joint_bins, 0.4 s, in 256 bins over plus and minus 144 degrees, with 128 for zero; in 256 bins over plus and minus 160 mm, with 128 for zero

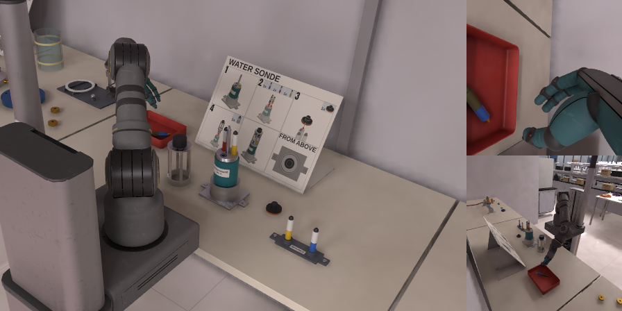R joints -44 46 7 73 -61 44 41, 522 365 131, 29 -45 -85, 81 58 -3, 31, tips 12 17 104, 20 60 105, 5 61 105. Torso joints 590. Base. Camera -592 -670 889, 71 46 -53, 58 -81 7

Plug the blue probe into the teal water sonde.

136 112 131 141 137 126 120 100 128 128 128 128 128 128 128 128 128 128 128 128 128
